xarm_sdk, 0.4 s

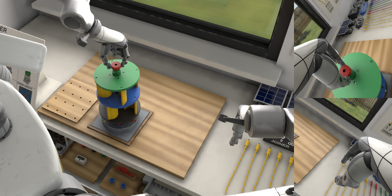R 630 -105 269, -10 15 -98, 83 56 0, 23, tips 14 24 134, 16 78 136, 7 46 80, -11 43 71. L 505 328 308, 0 0 -100, -92 39 0, 17, tips 15 -26 134, 17 -70 135, 7 -49 67, -11 -47 60. Camera 39 -471 1086, 42 56 -72, 80 -60 0
right.set_servo_cartesian([630.3, -104.5, 268.7, 179.8, -10.1, 124.1])
right.set_gripper_position(185)
right.move_thumb(14.1, 23.6, 134.4)
right.move_index(16.2, 78.2, 135.6)
right.move_middle(7.1, 46.4, 79.9)
right.move_ring(-10.7, 43.3, 71.2)
left.set_servo_cartesian([505.4, 328.1, 307.8, -179.9, 0.1, -113.2])
left.set_gripper_position(138)
left.move_thumb(14.6, -26.4, 133.8)
left.move_index(16.9, -70.3, 135.2)
left.move_middle(7.3, -48.6, 67.4)
left.move_ring(-11.1, -46.9, 60.3)

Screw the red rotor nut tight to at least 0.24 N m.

right.set_servo_cartesian([630.2, -104.7, 268.8, 179.8, -10.1, 124.1])
right.set_gripper_position(183)
right.move_thumb(13.6, 22.9, 134.3)
right.move_index(16.2, 77.7, 135.6)
right.move_middle(7.0, 46.5, 80.1)
right.move_ring(-10.7, 43.5, 71.1)
left.set_servo_cartesian([505.4, 326.8, 307.8, -179.9, -0.1, -108.9])
left.set_gripper_position(148)
left.move_thumb(14.6, -25.4, 133.8)
left.move_index(17.2, -71.9, 135.3)
left.move_middle(7.3, -48.7, 67.8)
left.move_ring(-11.1, -47.0, 60.4)
